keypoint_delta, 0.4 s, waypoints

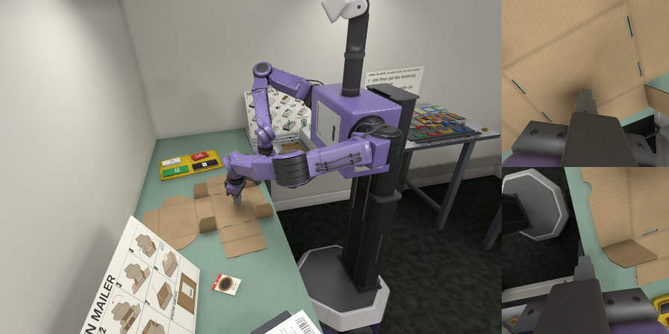R 15 703 1097, -6 100 -1, -99 -6 -15, 0. L -109 720 930, -5 99 15, 37 -12 92, 0. Base. Camera 1555, -4 51 86, 100 7 0

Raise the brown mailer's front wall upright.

R499500506502500501504501497 L439504508508500499488496518 B500500500
